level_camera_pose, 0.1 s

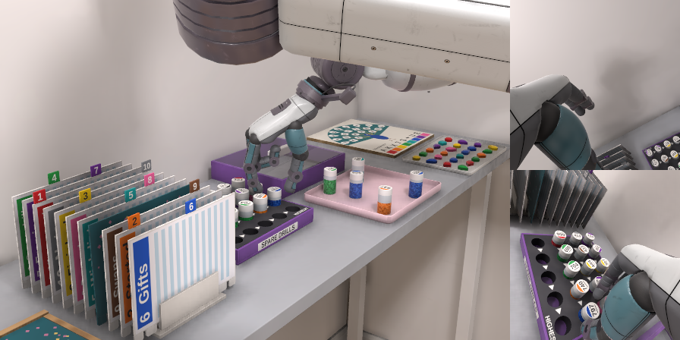R 36 457 1235, 0 100 0, -99 0 -11, 23, tips 22 28 153, 22 88 154, 9 55 83. L -91 0 1069, 0 100 0, 82 0 -57, 119, tips 22 14 152, 30 -130 154, 6 -130 154. Camera 1325, 0 33 94, 100 0 0
R509614559500600500401500489023t500500500i500500500m500500500 L477500517500600500582500443119t500500500i500500500m500500500

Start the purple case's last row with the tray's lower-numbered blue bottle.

R513608560500600500401500489025t500499500i500501500m500500508
